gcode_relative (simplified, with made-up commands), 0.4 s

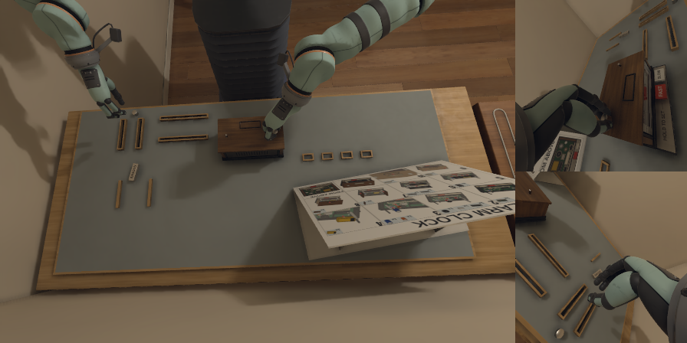R 468 -319 138, -1 0 -100, 100 9 -1, 16, tips 13 25 105, 18 54 105, 3 54 105. L 546 75 102, 0 0 -100, -71 70 0, 7, tips 12 -29 104, 20 -47 105, 5 -49 105. Base. Camera 813 46 682, -27 -3 -96, 5 100 -5

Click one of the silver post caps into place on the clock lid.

T1 G91 G1 X0.0 Y0.0 Z0.0 A0.0 B0.0 C0.0 S16.1
T2 G91 G1 X-0.3 Y0.3 Z-4.2 A0.0 B0.0 C0.0 S0.0
T2 M100 (thumb) 4.1 -20.3 -12.6
T2 M100 (index) -2.2 10.7 -5.3
T2 M100 (middle) -1.2 10.3 -6.0
